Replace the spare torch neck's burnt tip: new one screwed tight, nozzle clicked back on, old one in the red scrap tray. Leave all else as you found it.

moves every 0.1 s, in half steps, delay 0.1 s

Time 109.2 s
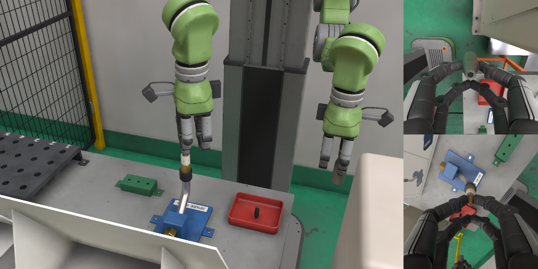C533 R495611411500600501490499599004t518490646i518510647m482505645r482495645e493567486 L568627416500600500468500405019t518516645i518481645m482496645r482505645e582587489

R495498487500608500500
R492498488500608500500
R490498490498608500500e495504487
R487498493498606500500e494500490
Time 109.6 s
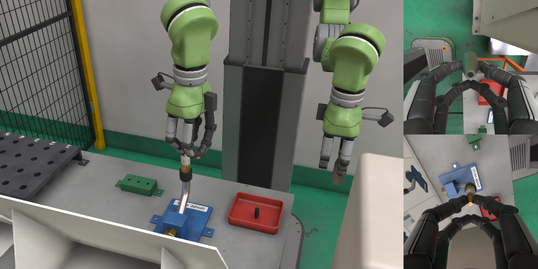C533 R494612407500600501567500575004t518490646i518510647m482505645r482495645e493571481 L568627416500600500468500405019t518516645i518481645m482496645r482505645e582587489

R485498495500606500500e494502489 Le498498498
R484498499500608500500e493500492
R484498501500608500500e493502496 Le498496498
R483498504500606500500e492500500
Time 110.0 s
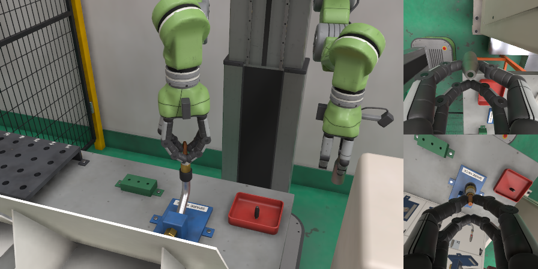C533 R490612406500600500600500502004t518490646i518510647m482505645r482495645e491571480 L568627416500600500468500405019t518516645i518481645m482496645r482505645e582587489

R484498509500606502500e493498505
R485498511500608502500e494500507
R487498514500608500500e494502507
R490498516500608500500e496504507
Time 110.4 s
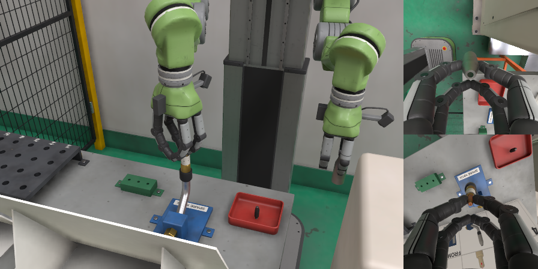C533 R487612407500600500570500428004t518490646i518510647m482505645r482495645e490571481 L568627416500600500468500405019t518516645i518481645m482496645r482505645e582586489

R492498519500606500500e498502510
R496498520500606500500e499496516 Le498500498
R500498520500608500500
R504498519500608500500
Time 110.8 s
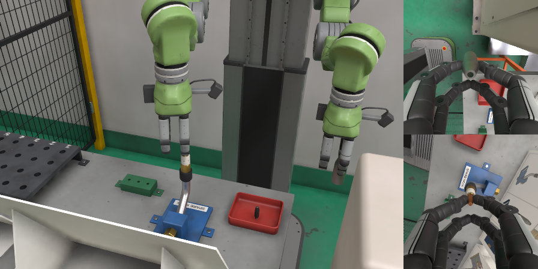C533 R486612411500600500495500400004t518490646i518510647m482505645r482495645e489571484 L568627416500600500468500405019t518516645i518481645m482496645r482505645e582586489

R506498518500604500500
R507498514500584500500
R506498510500560500500
R503498507500532500500
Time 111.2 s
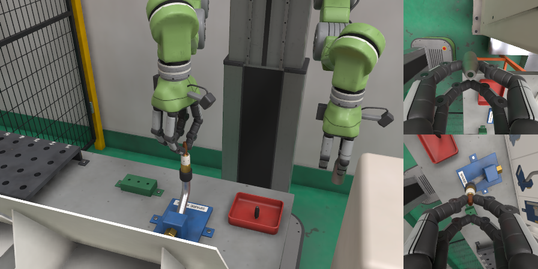C533 R487612413500600500432500427004t518490646i518510647m482505645r482495645e490576486 L568627416500600500468500405019t518516645i518481645m482496645r482505645e582586489

hold
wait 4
R499498504
hold
hold
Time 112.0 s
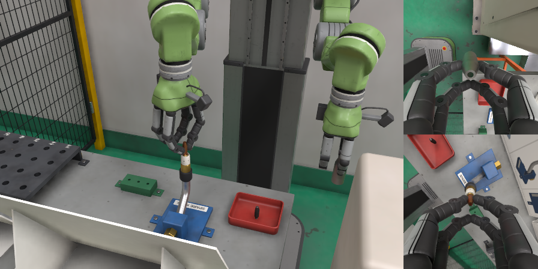C533 R487612414500600500426500433004t518490646i518510647m482505645r482495645e490576486 L568627416500600500468500405019t518516645i518481645m482496645r482505645e582586489

Rt500511496i500483493m500487494r500513494
R497498503500496500500t500501500i500499500m500499500r500501500
R496498501500478500500t500499500i500501500m500501500r500499500
R494498499500454500500t500499499i500501499m500501499r500499499e498484500 Le498502498
R493498494500426500500t500498499i500501499m500501499r500499499
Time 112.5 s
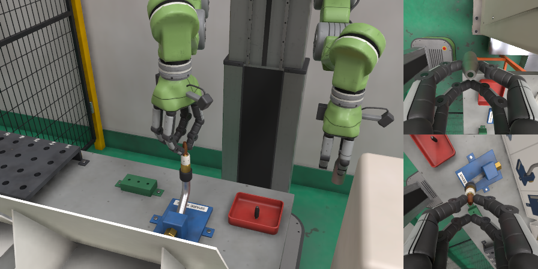C533 R487611413500600500431500428007t518489647i518512648m482507646r482493646e490576486 L568627416500600500468500405019t518516645i518481645m482496645r482505645e582586489

R492498488500404500500t500498500i500502500m500502500r500498500
R495498487500394500500t500495500i500505500m500507501r500493501
R499498485500392500500t500497500m500508501r500493501
R503498486500394500500t500498500i500503500r500494501
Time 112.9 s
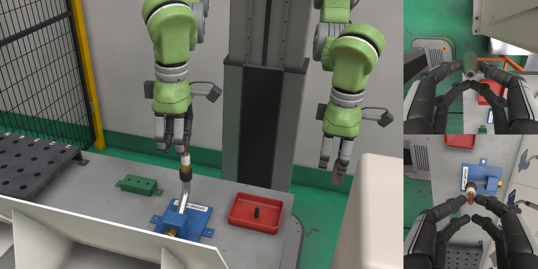C533 R485611411500600501491501400013t518486647i518514647m482509646r482490646e489571484 L568627416500600500468500405019t518516645i518481645m482496645r482505645e582586489

R507498487498392500500m500504500
R508498490498392498500i500500499m500502500r500498500
R510498492500394500500
R513498495500394500500r500499500
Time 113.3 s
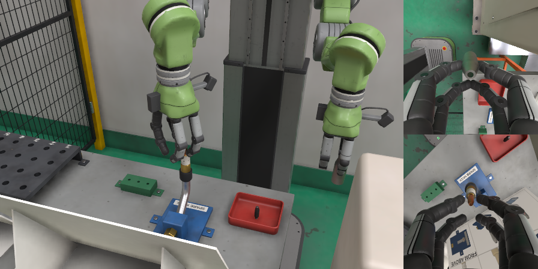C533 R487611407500600500567500426018t518484646i518517647m482516646r482485646e490567483 L568627416500600500468500405019t518516645i518481645m482496645r482505645e582586489

R515498495500392500500
R516498499500392500500
R518498504500392500500
R515498507500394500500
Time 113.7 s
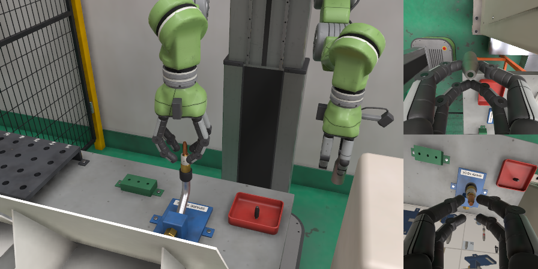C533 R490611406500600501600500499017t518484647i518517646m482516646r482484646e491563482 L568627416500600500468500405019t518516645i518481645m482496645r482505645e582586489

R514498509498394500500
R514498513500392500500
R511498517500394500500e504498509
R507498516500394498500e502508511
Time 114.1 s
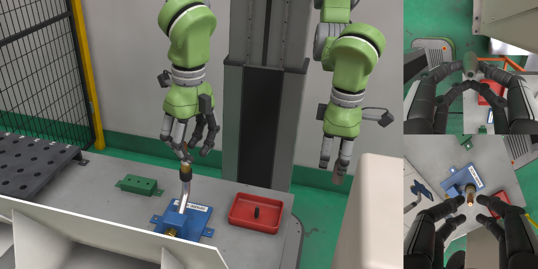C533 R493611407500600500569500573018t518484647i518517646m482516646r482484646e492560484 L568627416500600500468500405019t518516645i518481645m482496645r482505645e582586489

R504500517500392500500
R500498518500392500500e501500515
R498498520500392500500e499506512
R494498519500394500500e497506512
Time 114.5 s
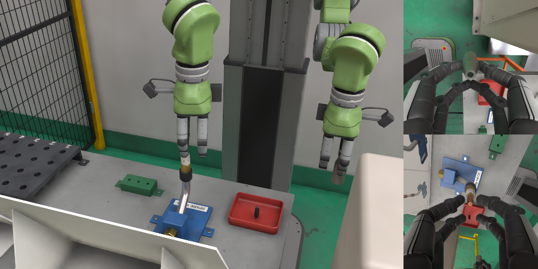C533 R495611411500600500493500600018t518484647i518517646m482516646r482484646e493560487 L568627416500600500468500405019t518516645i518481645m482496645r482505645e582587489

R492500519500394500500t500503500i500498500m500498500r500502500e496504509
R488500516500392500500t500505500i500496500m500496500r500504500e496506507
R487498514500396500500t500505500m500496500r500504500e495506505
R488498508500416500500t500505500i500496500m500496500r500504500e496502501
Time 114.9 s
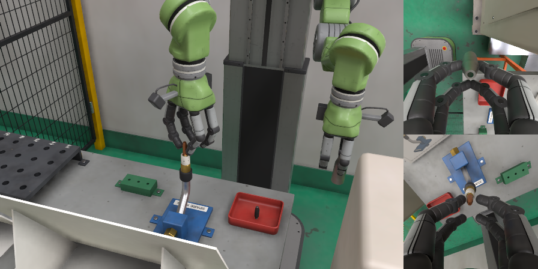C533 R493612414500600500422500563013t518486647i518515646m482515646r482485646e492562490 L568627416500600500468500405019t518516645i518481645m482496645r482505645e582587489

R490500506502440500500t500500499i500496500m500496500r500504500e496498499
R495500505502468500500t500499499i500496500m500496500r500504500
Ri500499500m500495500r500504500
Ri500501500m500495500r500505500
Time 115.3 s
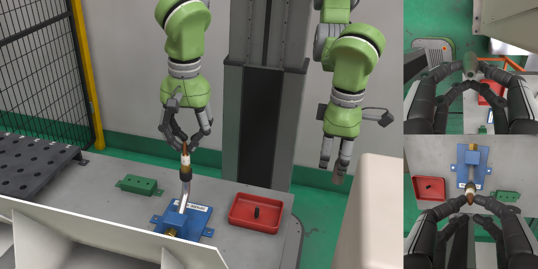C533 R491611415500600500402500521009t519487646i518512647m482510646r482490646e491562491 L568627416500600500468500405019t518516645i518481645m482496645r482505645e582587489

R499498504498506500500t500499500m500495500r500505500
R503498503498524500500t500504498i500493497m500494497r500506497
R506498499500544500500t500512495i500481492m500484491r500516491
R509498496500572500500t500519491i500473486m500475484r500525484
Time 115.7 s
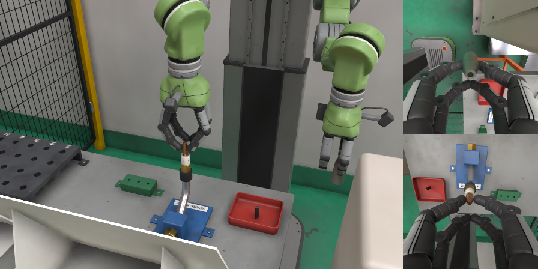C533 R491611415500600500404500528008t519487646i518511646m482506647r482494647e491563491 L568627416500600500468500405019t518516645i518481645m482496645r482505645e582587489

R512498492500596500500t500519491i500473485m500474484r500526484e505510487
R512498490500606500500e506510483 Le498498498
R509498488500608502500
R505498487500608500500
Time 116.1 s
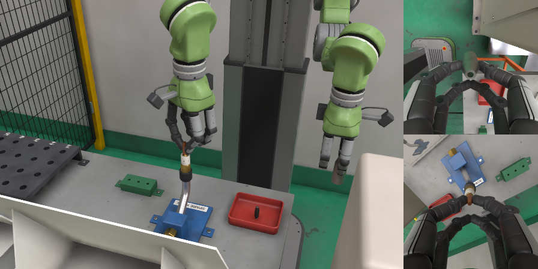C533 R494612413500600500442500582004t518489645i518509645m482505645r482495645e492565489 L568627416500600500468500405019t518516645i518481645m482496645r482505645e582587489

R501498486498606500500
R497498485498606502500
R493498486500608500500
R490498488500608500500
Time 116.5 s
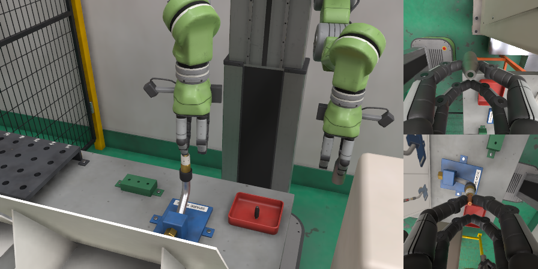C533 R495612410500600500520500598004t518489645i518509645m482505645r482495645e493569484 L568627416500600500468500405019t518516645i518481645m482496645r482505645e582587489

R486498489500608500500
R483498492498608500500e494502489
R482498496500608502500e493496494
R482498500500606502500e493498494
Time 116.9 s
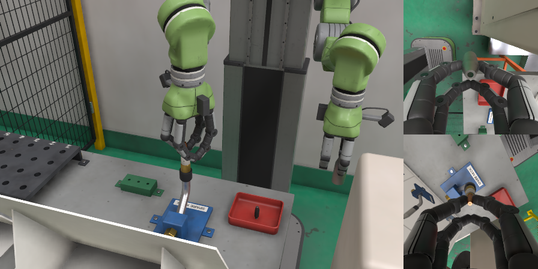C533 R493612406500600500586500551004t518489645i518509646m482505645r482495645e492571481 L568627416500600500468500405019t518516645i518481645m482496645r482505645e582586489

R481498502500606500500e492498498
R480498506500608500500e491500502
R481498510500608500500e493502505
R483498515500606500500e492502509
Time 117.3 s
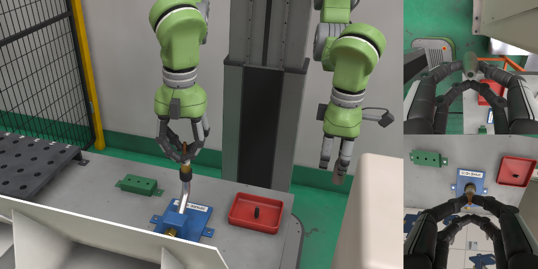C533 R489612406500600500596500472004t518489645i518509646m482505645r482495645e490571480 L568627416500600500468500405019t518516645i518481645m482496645r482505645e582586489

R486498517500606500500e494502507
R490498518500608500500e496502509
R491498521500606500500e497500512
R495498521500606500500e499498514 Le498500498
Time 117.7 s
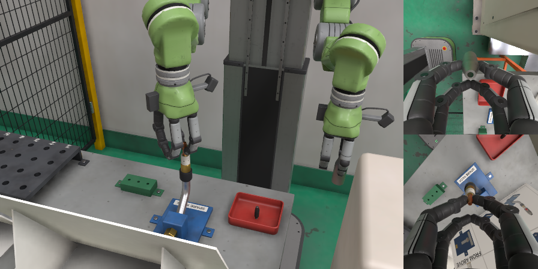C533 R486612408500600500544500410004t518490645i518509646m482505645r482495645e489572482 L568627416500600500468500405019t518516645i518481645m482496645r482505645e582586489

R499498522500608500500
R504498521500608500500
R506498520500604500500
R507498516500584500500
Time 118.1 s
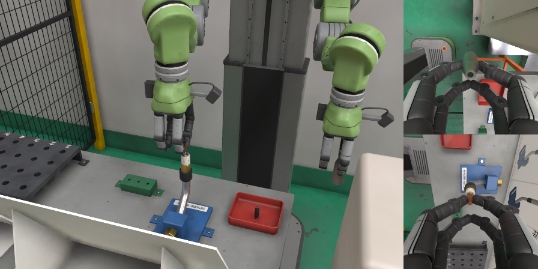C533 R486612412500600500464500407004t518490645i518509646m482505645r482495645e489574485 L568627416500600500468500405019t518516645i518481645m482496645r482505645e582586489

R506498511500560500500
R505498507500532500500
R501498504
hold
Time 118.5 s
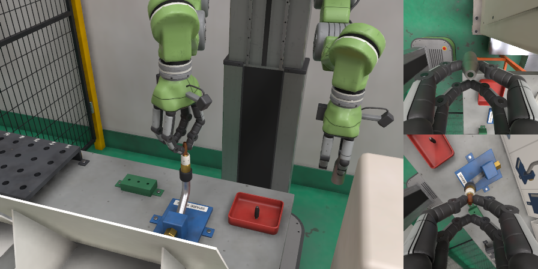C533 R487612414500600500425499434004t518490645i518509646m482505645r482495645e490577486 L568627416500600500468500405019t518516645i518481645m482496645r482505645e582586489

hold
Rt500509496i500485493m500486493r500513493
R499498504500494500500t500501500i500499500m500499500r500501500
R498498502500476500500t500499500i500501500m500501500r500499500
R494500499500454500500t500499500i500501500m500501500r500499500
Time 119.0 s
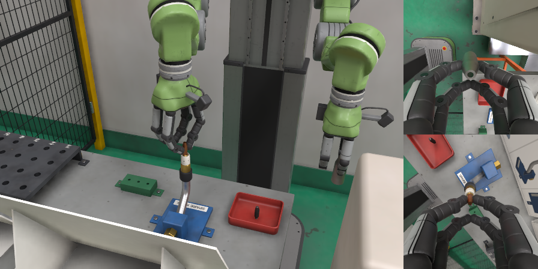C533 R487612414500600500426500432006t518489646i518510646m482505646r482494646e490577486 L568627416500600500468500405019t518516645i518481645m482496645r482505645e582586489

R493500492500426498500t500498499i500501499m500502499r500499499
R494498489500404498500t500497499i500502499m500502499r500498499
R497498487500394500500t500497500i500503500m500503500r500497500
R499498485500392500500t500499500i500503500
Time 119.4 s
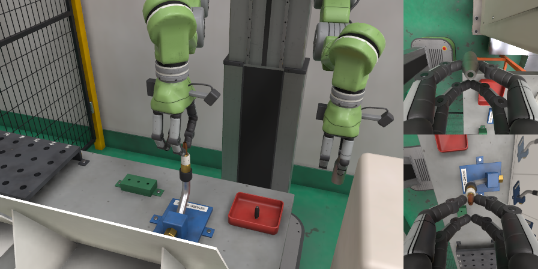C533 R486612412500600500471500404011t518486645i518513646m482508645r482492645e489574485 L568627416500600500468500405019t518516645i518481645m482496645r482505645e582586489

R503498486500394500500t500500501m500506501r500494501
R505498487498394500500t500500501m500506501r500494501
R508496490498392500500t500499501
R510498492500394500500m500503500
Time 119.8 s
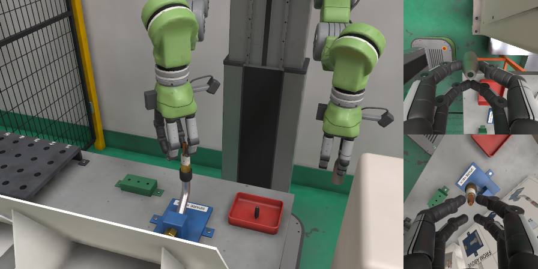C533 R486612408500600501551500414015t518485646i518516646m482513646r482487646e489569482 L568627416500600500468500405019t518516645i518481645m482496645r482505645e582586489

R511498494500394500500t500499500r500498500
R515498495498392500500m500501500r500499500
R516498499498392500500
R518498504500394500500
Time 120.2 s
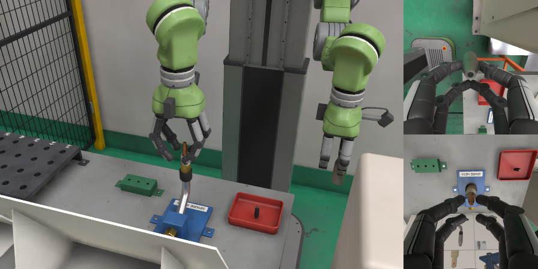C533 R489612406500600500598500479016t518484646i518516646m482516646r482484646e490565481 L568627416500600500468500405019t518516645i518481645m482496645r482505645e582586489

R515498507500394500500
R514498509500392500500
R514498513500392500500
R511498517500392500500
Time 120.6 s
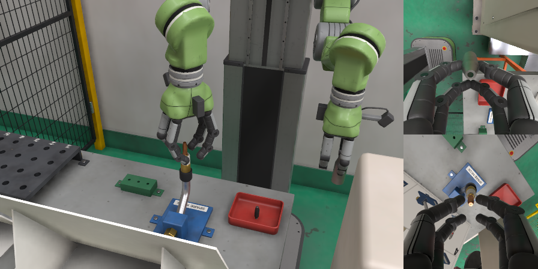C533 R493612407500600500582500557016t518484646i518516646m482516646r482484646e492562483 L568627416500600500468500405019t518516645i518481645m482496645r482505645e582586489

R506498518500394500500e503498513
R504500519500394500500
R502500519500392500500e499502514
R498498518500392500500e499506512
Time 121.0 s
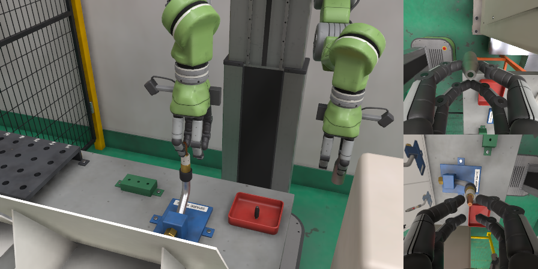C533 R495612410500600500515500599016t518484646i518516646m482516646r482484646e493560486 L568627416500600500468500405019t518516645i518481645m482496645r482505645e582586489

R494498517500392500500e497506512
R490498518500392500500t500502500i500499500m500498500r500502500e496506511
R488498516500394500500t500504500i500496500m500496500r500505500e494506507
R487500514502398500500t500504500m500496500e495504505
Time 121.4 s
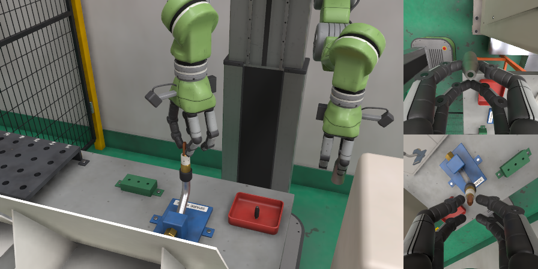C533 R493611413500600500437500577016t518484646i518516646m482516646r482484646e492562490 L568627416500600500468500405019t518516645i518481645m482496645r482505645e582586489

R488498510502414500500t500504500i500496500m500495500r500505500e496502501
R490498506500438500500t500499500i500496500m500495500r500505500
R495500503500468500500t500499500i500496501m500495500r500505500
Ri500501500m500495500r500505500
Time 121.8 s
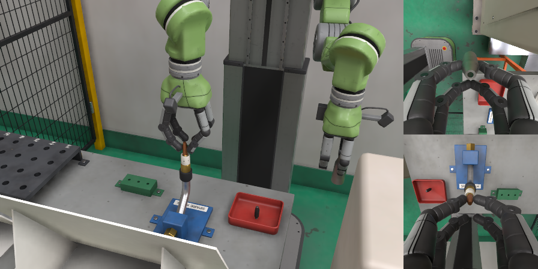C533 R491611415500600500403500524009t518487647i518512646m482510646r482490647e491562491 L568627416500600500468500405019t518516645i518481645m482496645r482505645e582587489

Rm500495500r500505500
R501500504500506500500t500507497i500489495m500491495r500509495
R503498503500524500500t500515494i500477490m500481489r500520489
R506498499500546500500t500521490i500470484m500473483r500527482
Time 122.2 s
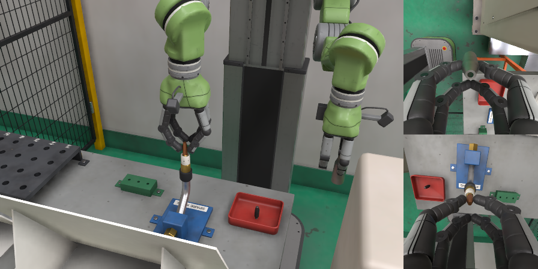C533 R491612415500600500402500522008t518487646i518511646m482506647r482494647e491562491 L568627416500600500468500405019t518516645i518481645m482496645r482505645e582587489

R511498496500574500500i500472485r500526484
R511498494498596500500e504510489
R510498490498606500500
R509498488500608500500
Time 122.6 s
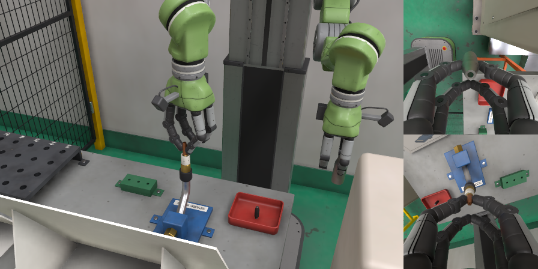C533 R493612414500600500427500568004t518489646i518509646m482505645r482495645e492564490 L568627416500600500468500405019t518516645i518481645m482496645r482505645e582587489

R505498487500608500500
R501498486498608500500
R497498485498606500500
R495498487500606500500
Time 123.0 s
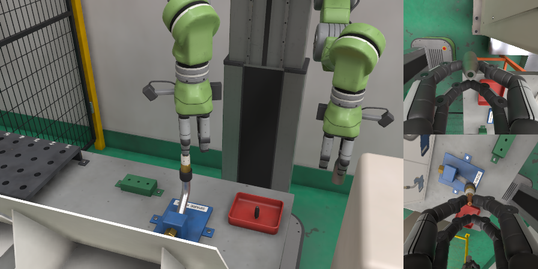C533 R495612410500600500501500600004t518489646i518509646m482505645r482495645e493568485 L568627416500600500468500405019t518516645i518481645m482496645r482505645e582587489

R490498488500608502500
R488498489500608502500
R485498493500606500500e493504486
R482498496498606500500e491498492
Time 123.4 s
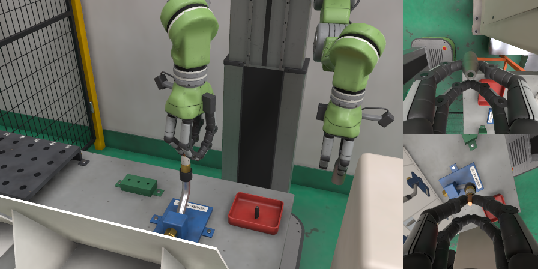C533 R493612407500600501574500568004t518489646i518509646m482505645r482495645e492571481 L568627416500600500468500405019t518516645i518481645m482496645r482505645e582587489

R482498500498606500500e493498494
R481498502500608500500e492500498
R480498506500608500500e492500498
R481498510500608500500e493502503
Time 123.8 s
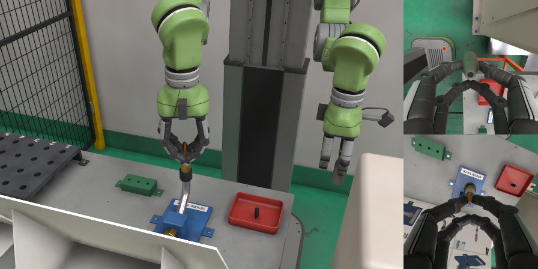C533 R490612406500600500600500492004t518489646i518509646m482505645r482495645e491571480 L568627416500600500468500405019t518516645i518481645m482496645r482505645e582587489

R483498513500606500500e494500507
R486498515500606500500t500518490i500471483e494500507
R490498518500606500500e496502509
R491498521500608500500e497498514 Le498502498
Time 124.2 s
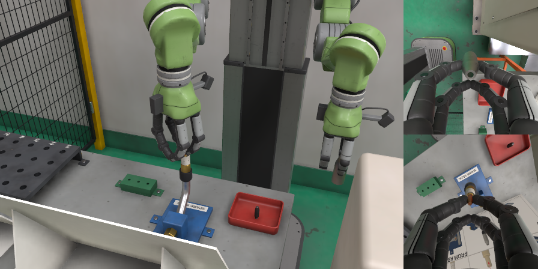C533 R487612407500600500562500422004t518489646i518509646m482505645r482495645e489572482 L568627416500600500468500405019t518516645i518481645m482496645r482505645e582586489

R495498521500608500500e499496514 Le499504496
R499498522500608500500
R504498521500606500500
R506498520500602500500
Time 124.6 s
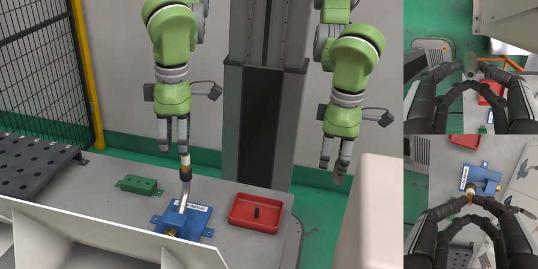C533 R486612411500600500484500401004t518490646i518509646m482505645r482495645e489573485 L568627416500600500468500405019t518516645i518481645m482496645r482505645e582587489

R507498516500584500500
R506498511500560498500
R502498509500532498500
hold
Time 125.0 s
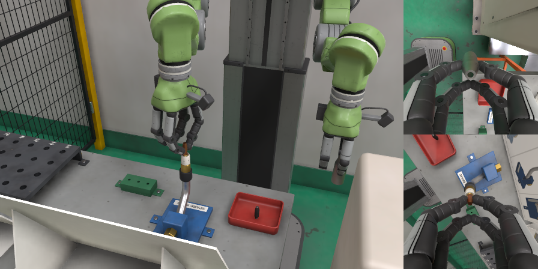C533 R487612413500600500428500430004t518490646i518509646m482505645r482495645e490577486 L568627416500600500468500405019t518516645i518481645m482496645r482505645e582587489

hold
Rt501514494i499478488m500480489r500520489
R499498504500494500500t500505498i500492497m500493497r500507497
R498498502500476500500t500499500i500501500m500501500r500499500
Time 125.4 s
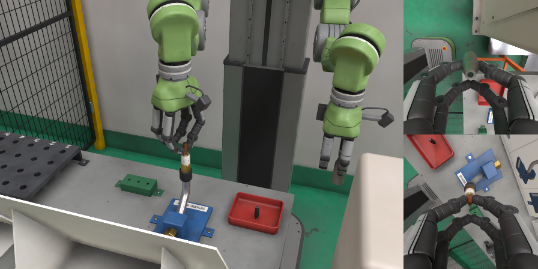C533 R487612414500600500425500434004t518489646i518509646m482505645r482495645e490577486 L568627416500600500468500405019t518516645i518481645m482496645r482505645e582587489

R496498499500452500500t500499500i500501500m500501500r500499500
R493498492500424500500t500498500i500501500m500501500r500499500
R494498489500402500500t500498500i500501500m500502500r500498500
R497500487500392500500t500495500i500504500m500506500r500494500
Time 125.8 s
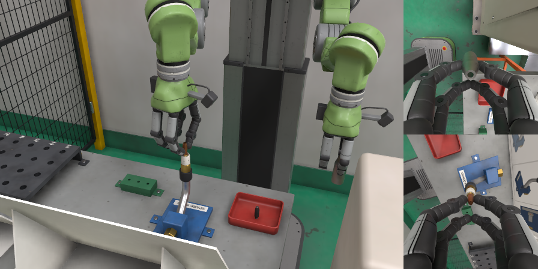C533 R486612413500600500453500412009t518487646i518512647m482508646r482493646e489575485 L568627416500600500468500405019t518516645i518481645m482496645r482505645e582587489

R499498485500392500500t500497500i500505499m500507500r500492500
R501498486500392500500m500507500
R505498487500392500500i500502500m500504501r500496501
R508496490498392500500
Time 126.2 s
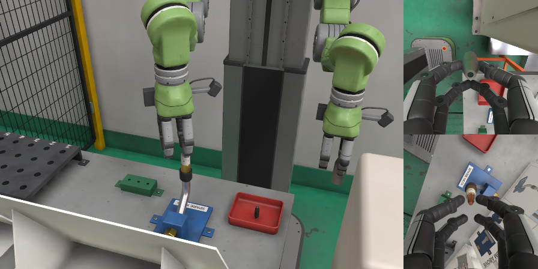C533 R486612409500600501533501406017t518484646i518516646m482514646r482486646e489571483 L568627416500600500468500405019t518516645i518481645m482496645r482505645e582587489

R512498492498392500500r500498500
R513498495500392500500i500499500r500499500
R515498497500392500500
R516498499500392500500
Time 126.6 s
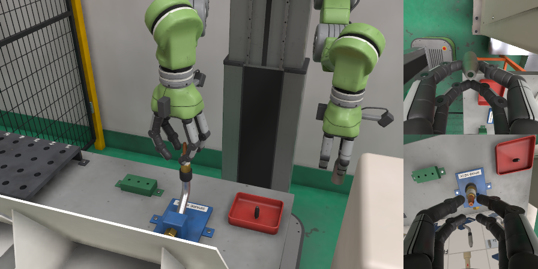C533 R488612406500600501592500461018t518484646i518517647m482516647r482484647e490566482 L568627416500600500468500405019t518516645i518481645m482496645r482505645e582587489

R516500503500392500500
R515498507500392500500
R516498510498392500500
R514498513498392500500
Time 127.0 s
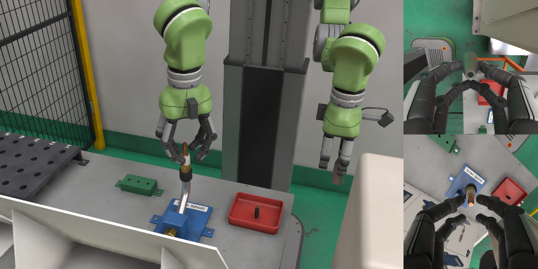C533 R492612406500600501591500541017t518484646i518517647m482516647r482484647e492562482 L568627416500600500468500405019t518516645i518481645m482496645r482505645e582587489

R511498517500392500500
R506498518500392500500e502498511
R504500519500392500500
R500500518502392500500e499500512
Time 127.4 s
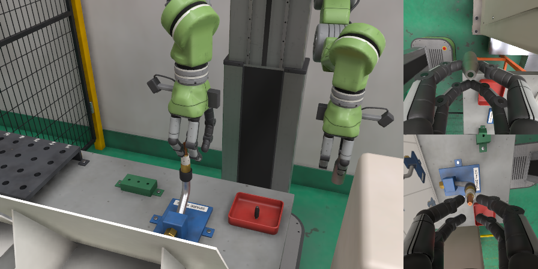C533 R494612409500600500531500595017t518484646i518516647m482516647r482484647e493561486 L568627416500600500468500405019t518516645i518481645m482496645r482505645e582587489

R496498518502392500500e498502510
R494498519500392500500e497504512
R490498518500392500500t500502500i500497500m500497500r500503500e496510511 Le500494500
R488498516500392500500t500504500i500495500m500494500r500505500e494510507
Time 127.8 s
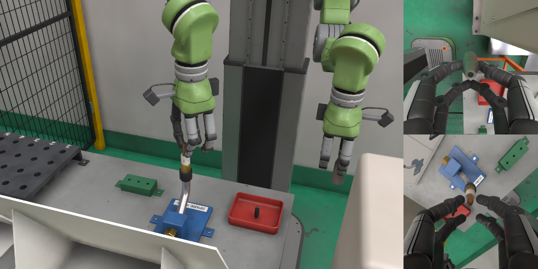C533 R494612413500600500450500587017t518484646i518516647m482516647r482484647e493561489 L568627416500600500468500405019t518516645i518481645m482496645r482505645e582587489

R487500514500396500500t500504500i500495500r500505500e495508505
R488500508500414500500t500504500i500495500m500494500r500505500e495502503
R490500506502438500500t500502500i500495500m500494500r500505500
R493498503500468500500t500499500i500499500m500494500r500505500
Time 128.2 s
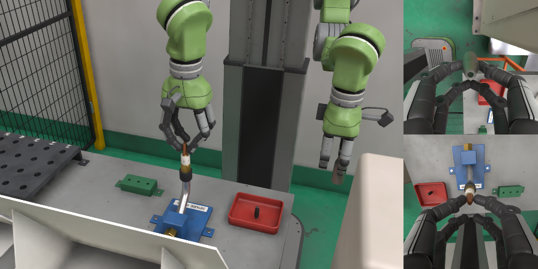C533 R491612415500600500404500529008t518487646i518512647m482510647r482489647e492563491 L568627416500600500468500405019t518516645i518481645m482496645r482505645e582586489

Rr500505500
Rt500504498i500494497m500495497r500505497
R502498502500504500500t500511496i500485493m500487493r500513493
R503498503500524500500t500516494i500477489m500479488r500520489
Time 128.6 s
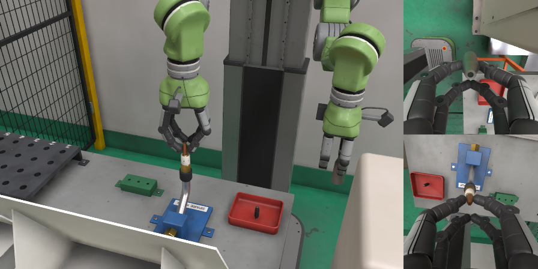C533 R491612415500600500401500516008t518487646i518511647m482506647r482493647e491562491 L568627416500600500468500405019t518516645i518481645m482496645r482505645e582586489

R508498502500548500500t500516493i500476488m500479488r500521489e503502495
R511498498500576500500m500479488e504506491
R513498495500598500500i500477488r500520489
R512498490500606500500
